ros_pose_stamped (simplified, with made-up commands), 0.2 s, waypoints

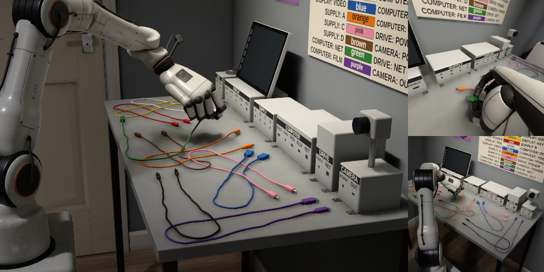R 597 370 852, 35 23 -91, 54 -84 -1, 0, tips 24 51 154, 29 81 157, 9 64 89, -14 61 80, -31 59 72. Base. Camera 199 -1203 1327, 23 92 -31, 97 -24 -1
pose: {position: {x: 0.5971, y: 0.3705, z: 0.8517}, orientation: {x: -0.938, y: -0.274, z: -0.203, w: 0.065}}
gripper: {position: 0.0000}
thumb: {thumb_x: 0.0239, thumb_y: 0.0511, thumb_z: 0.1535}
index: {index_x: 0.0291, index_y: 0.0807, index_z: 0.1568}
middle: {middle_x: 0.0091, middle_y: 0.0641, middle_z: 0.0891}
ring: {ring_x: -0.0143, ring_y: 0.0607, ring_z: 0.0798}
little: {little_x: -0.0311, little_y: 0.0591, little_z: 0.0723}
base: {forward: 0.0000, left: 0.0000, turn_left: 0.000}

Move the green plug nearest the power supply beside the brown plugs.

pose: {position: {x: 0.5801, y: 0.3785, z: 0.8675}, orientation: {x: -0.913, y: -0.347, z: -0.197, w: 0.081}}
thumb: {thumb_x: 0.0272, thumb_y: 0.0709, thumb_z: 0.1436}
index: {index_x: 0.0295, index_y: 0.0607, index_z: 0.1451}
middle: {middle_x: 0.0092, middle_y: 0.0642, middle_z: 0.0889}
ring: {ring_x: -0.0147, ring_y: 0.0604, ring_z: 0.0798}
little: {little_x: -0.0304, little_y: 0.0587, little_z: 0.0727}
base: {forward: 0.0000, left: -0.0001, turn_left: 0.000}
